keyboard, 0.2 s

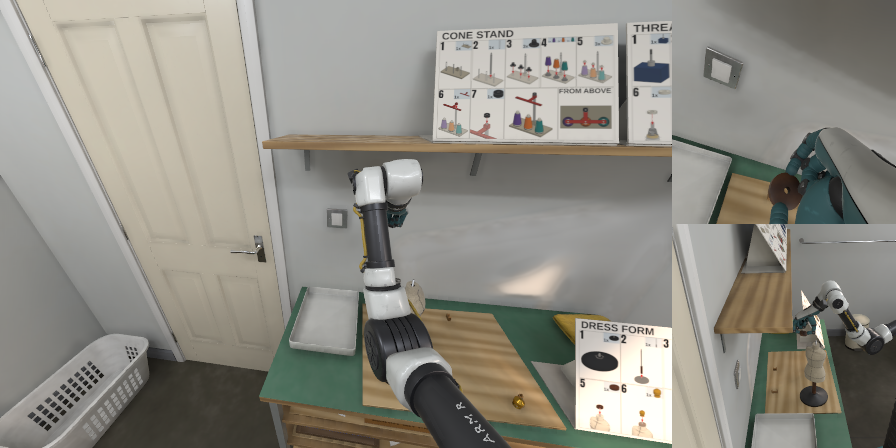R 122 309 560, -17 98 6, 35 0 94, 17, tips 17 24 107, 17 70 107, 6 44 68, -10 42 60, -21 40 54. Base. Camera 789, 0 44 90, 100 0 0

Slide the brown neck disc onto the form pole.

> d1 x3 B -32 -26 -0.2
